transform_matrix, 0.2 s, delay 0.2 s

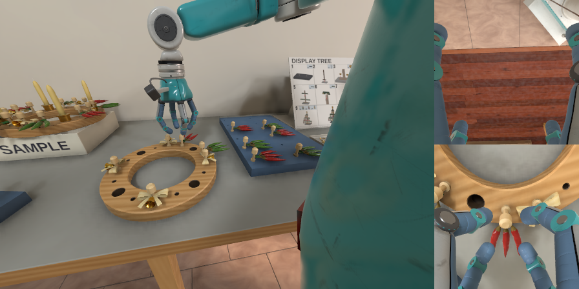R 443 -309 82, -1 0 -100, 93 -36 -1, 40, tips 0 -27 123, 26 0 123, 0 26 123, -26 0 123. L 304 347 338, 0 0 -100, 0 -100 0, 126, tips 0 73 123, 73 0 123, 0 -73 123, -73 0 123. Base. Head -53 29. Camera 132 -72 233, 53 -70 -48, -80 -61 0
right matrix: 0.357 0.934 -0.007 0.443 0.934 -0.357 -0.003 -0.309 -0.005 -0.005 -1.000 0.082; gripper: 0.040; thumb: 0.000 -0.027 0.123; index: 0.026 0.000 0.123; middle: 0.000 0.026 0.123; ring: -0.026 0.000 0.123
left matrix: 1.000 0.001 -0.002 0.304 0.001 -1.000 -0.001 0.347 -0.002 0.001 -1.000 0.338; gripper: 0.126; thumb: 0.000 0.073 0.123; index: 0.073 0.000 0.123; middle: 0.000 -0.073 0.123; ring: -0.073 0.000 0.123
base: 0.000 0.000 0.000
head: -0.921 0.499

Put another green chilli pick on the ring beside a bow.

right matrix: 0.358 0.934 -0.009 0.443 0.934 -0.358 -0.001 -0.310 -0.004 -0.008 -1.000 0.086; thumb: 0.000 -0.026 0.122; index: 0.027 0.000 0.123; ring: -0.027 0.000 0.123
left matrix: 1.000 0.000 -0.001 0.304 0.000 -1.000 0.000 0.347 -0.001 0.000 -1.000 0.338
